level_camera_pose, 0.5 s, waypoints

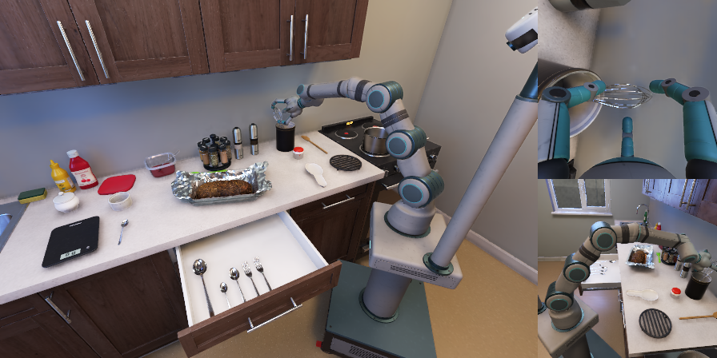R 55 483 1459, -62 48 62, 0 -79 61, 87, tips 0 -53 179, 46 27 179, -46 27 179. Camera 865, -1 55 83, 100 2 0
R514621615438548562500421561087t500500500i500500500m500500500

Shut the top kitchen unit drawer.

R524612596438549561494419559078t500505500i496498500m504497500
